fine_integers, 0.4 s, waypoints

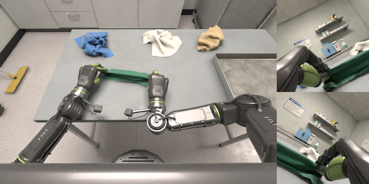R 461 -59 858, 84 0 -55, 54 -10 83, 0, tips 14 37 125, 24 48 125, 6 48 126, -10 43 56, -22 42 51. L 498 161 857, 77 -33 -55, -54 10 -83, 0, tips 16 -39 125, 25 -50 126, 6 -47 126, -10 -43 56, -22 -42 51. Base. Head 0 58. Camera 90 0 1327, 53 0 -85, 0 -100 0
46148,-5907,85788,17134,15547,9304,0,1430,3714,12466,2402,4792,12489,599,4832,12613,-998,4292,5597,-2167,4158,5101,49782,16061,85737,-14460,19232,-11292,0,1603,-3901,12507,2468,-5017,12572,643,-4750,12559,-1013,-4271,5593,-2194,-4195,5111,0,0,0,-16,10126

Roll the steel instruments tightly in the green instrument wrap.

45991,-5947,85685,17123,15547,9299,0,1990,7438,10544,1801,3152,11686,408,2981,11361,-1052,4156,5669,-2098,4079,5179,49657,16085,85631,-14454,19240,-11292,0,2005,-7665,10518,1809,-3187,11656,349,-3059,11419,-1062,-4226,5646,-2146,-4148,5175,-7,-32,-3,-18,10122
